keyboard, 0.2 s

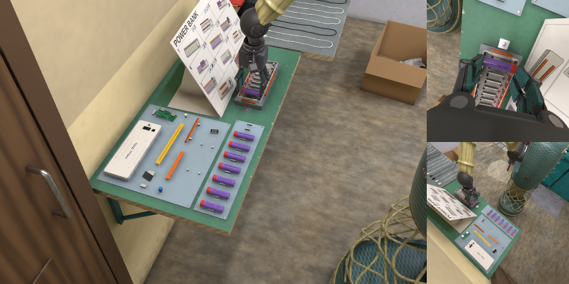R 100 863 1031, 0 100 0, -93 0 36, 64. Camera 926, -2 74 67, 100 3 0

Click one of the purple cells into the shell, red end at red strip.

> f8 s1 x10
